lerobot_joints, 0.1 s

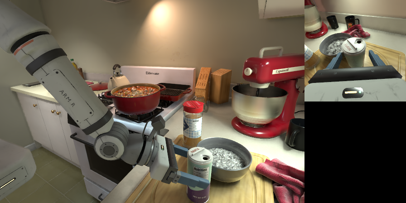R joints -26 42 109 0 -36 0, 700 306 112, 81 39 -43, 43 -90 0, 84. Torso joints 591. Camera 747 -29 418, -41 84 -35, 91 42 -6
{"j1.pos": -25.6, "j2.pos": 42.3, "j3.pos": 109.0, "j4.pos": 0.1, "j5.pos": -35.9, "j6.pos": 0.2, "grip.pos": 77, "t1.pos": 590.6}

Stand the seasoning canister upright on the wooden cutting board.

{"j1.pos": -25.7, "j2.pos": 37.6, "j3.pos": 112.5, "j4.pos": 0.3, "j5.pos": -34.0, "j6.pos": -0.1, "grip.pos": 82, "t1.pos": 590.6}
